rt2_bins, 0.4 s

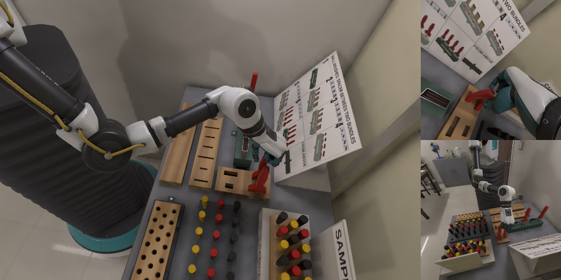R 478 -504 121, -10 -10 -99, 72 -69 -1, 18, tips 14 24 125, 15 70 125, 7 44 74, -10 40 66, -22 39 60. Base. Camera 133 -693 704, 35 47 -81, 83 -56 3

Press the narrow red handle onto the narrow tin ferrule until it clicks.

0 129 129 128 128 128 128 232 128 134 128 128 123 128 128 128 128 128 128 128 128 128 128 128 128 128
